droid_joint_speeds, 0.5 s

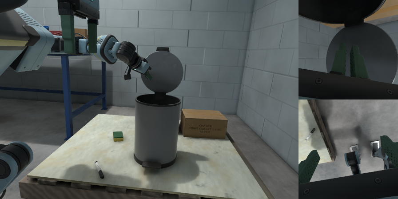R joints 147 -6 -64 88 99 -115 98, 467 88 737, 0 0 -100, 0 -100 0, 110. L joints 11 92 32 114 36 -82 75, 570 624 605, 43 68 -59, -75 64 19, 9. Torso joints 9. Camera 676 -361 737, -10 96 -25, 99 11 4

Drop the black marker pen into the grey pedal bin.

[0.00, 0.00, 0.00, 0.00, 0.00, 0.00, 0.00, 0.00, -0.03, -0.41, 0.04, 0.36, 0.08, -0.05, -0.68, 0.79, 0.000]
